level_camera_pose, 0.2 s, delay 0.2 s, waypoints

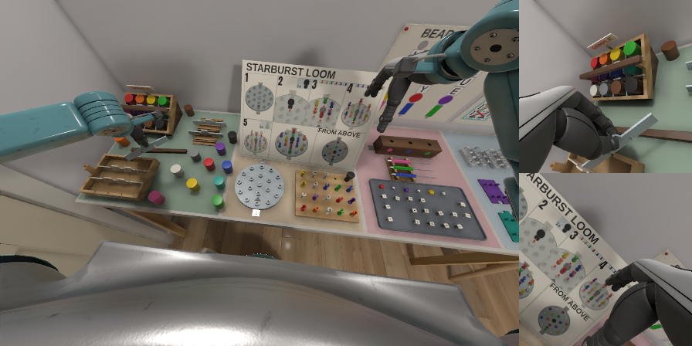R 269 271 327, 0 100 0, 11 0 99, 96, tips 15 -12 123, 21 106 124, 4 106 125. L -370 431 361, -3 100 2, 67 3 -75, 0, tips 15 -39 124, 21 -53 126, 4 -55 125. Base. Camera 532, 0 87 50, 100 0 0
R567568332500600500511500599096t500500500i500500500m500500500 L407608340497600502567503425000t500500500i500500500m500500500 B500500500

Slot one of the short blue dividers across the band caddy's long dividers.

L393608333495600501586504449000t500496499i500502499m499501500 B500501500
